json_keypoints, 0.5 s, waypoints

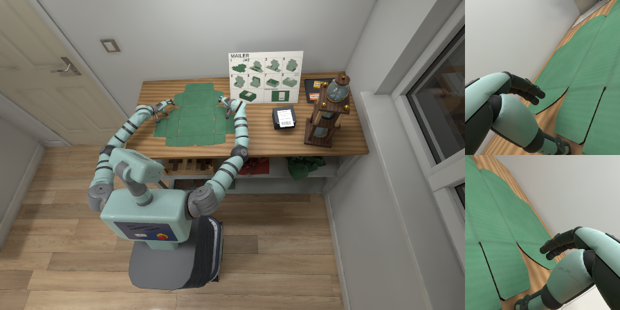R 770 -251 877, 29 23 -93, 72 58 37, 67, tips 11 0 105, 18 80 105, 3 81 105. L 747 95 876, 32 -20 -93, -79 48 -37, 65, tips 12 -3 105, 18 -81 105, 4 -81 105. Base. Camera -169 -441 2001, 46 9 -88, 5 -100 -8
{"right": {"points": [734.8, -278.4, 988.1, 738.0, -276.7, 860.4, 801.3, -225.6, 892.6], "thumb": [10.6, 0.4, 104.5], "index": [17.7, 80.2, 105.3], "middle": [3.5, 80.6, 105.3]}, "left": {"points": [708.7, 118.4, 987.5, 713.2, 115.0, 860.4, 780.5, 74.2, 892.2], "thumb": [11.9, -3.2, 105.1], "index": [17.7, -80.7, 105.4], "middle": [3.5, -80.6, 105.2]}, "base": [0.0, 0.0, 0.000]}

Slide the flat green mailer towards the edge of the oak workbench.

{"right": {"points": [698.5, -274.3, 987.8, 699.5, -273.8, 859.1, 767.1, -219.8, 893.4], "thumb": [16.5, -5.2, 103.8], "index": [17.7, 80.4, 105.3], "middle": [3.5, 80.8, 105.3]}, "left": {"points": [671.6, 110.8, 989.0, 671.2, 110.5, 859.4, 748.8, 63.5, 896.2], "thumb": [14.6, 10.4, 103.0], "index": [17.7, -81.3, 104.9], "middle": [3.5, -80.9, 104.7]}, "base": [0.0, 0.5, 0.000]}
